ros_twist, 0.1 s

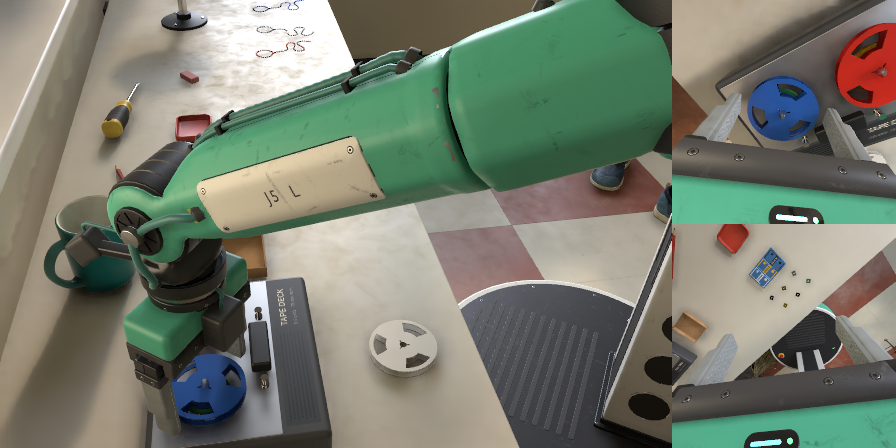R 574 72 359, 0 0 -100, 0 -100 0, 110. L 342 661 74, 1 0 -100, -3 -100 0, 92. Camera 56 968 576, 34 -71 -62, -90 -44 1

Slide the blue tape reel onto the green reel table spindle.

right_twist: {linear: {x: 0.000, y: 0.000, z: 0.000}, angular: {x: 0.00, y: 0.00, z: 0.00}}
right_gripper: {position: 0.110}
left_twist: {linear: {x: -0.001, y: -0.001, z: 0.040}, angular: {x: 0.00, y: 0.00, z: 0.00}}
left_gripper: {position: 0.092}
